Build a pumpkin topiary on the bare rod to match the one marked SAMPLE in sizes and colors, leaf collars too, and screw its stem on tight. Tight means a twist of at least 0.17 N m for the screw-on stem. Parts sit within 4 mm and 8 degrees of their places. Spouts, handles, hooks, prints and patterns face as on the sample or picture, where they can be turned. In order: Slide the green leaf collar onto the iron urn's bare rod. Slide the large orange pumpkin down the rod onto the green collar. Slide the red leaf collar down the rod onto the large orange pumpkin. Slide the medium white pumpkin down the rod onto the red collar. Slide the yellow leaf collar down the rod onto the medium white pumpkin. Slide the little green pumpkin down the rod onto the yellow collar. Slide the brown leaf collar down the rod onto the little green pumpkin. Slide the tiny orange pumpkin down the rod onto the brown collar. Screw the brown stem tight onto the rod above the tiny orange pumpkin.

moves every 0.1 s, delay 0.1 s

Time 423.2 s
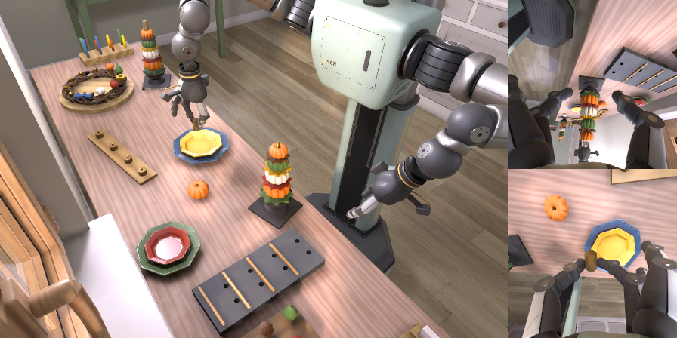C543 R457663475499600500429499570014t500481644i523578645m500513646r477578645e461571547 L560665395460587530440500420060t500540645i523398629m500462647r477397629e662608385

R539479471500484499500e514482470
R539480470500483499500e515485470
R540480470500483500500e517486469
R540479470499484500500e519486469
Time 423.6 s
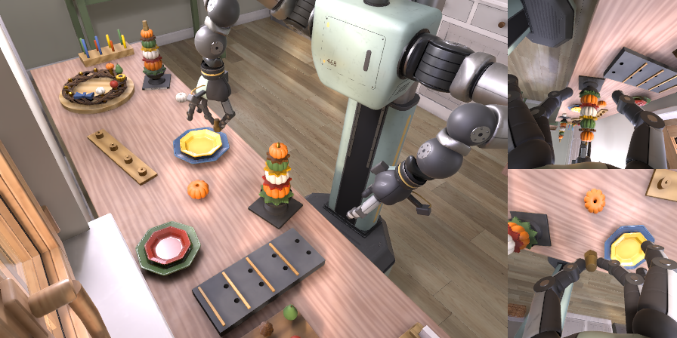C543 R474655462500600501413499550014t500481644i523578645m500513646r477578645e468562533 L561665395460587530440500420060t500540645i523398629m500462647r477397629e662608385

R540479471499484499500e521486470
R540480472500483499500
R540479471500483500500
R539480471500484500500
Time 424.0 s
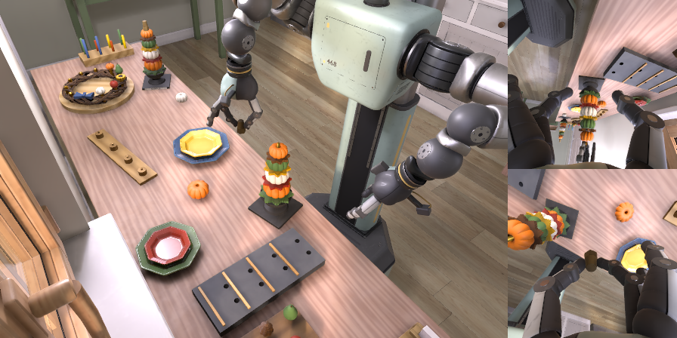C543 R492646448500600500404500527014t500481644i523578645m500513646r477578645e477555520 L561665395460587530440500420060t500540645i523398629m500462647r477397629e662608385

R537481472500485500500
R533482476500486499500
R526486482499489499500
R518490487499492500500
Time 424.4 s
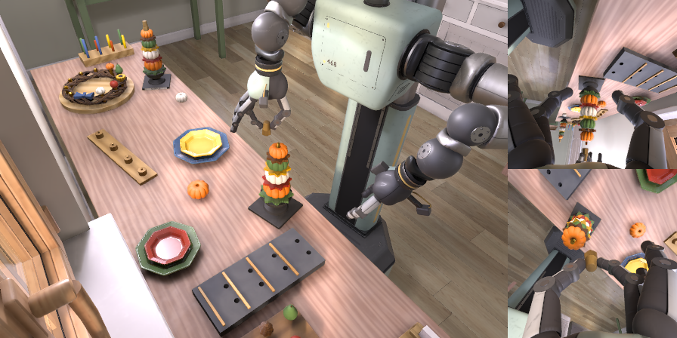C543 R508637435500600501400500504014t500481644i523578645m500513646r477578645e489551508 L561665395460587530440500420060t500540645i523398629m500462647r477397629e662608385

R511493493500495500500
R507496497500497500500
R503498499
hold
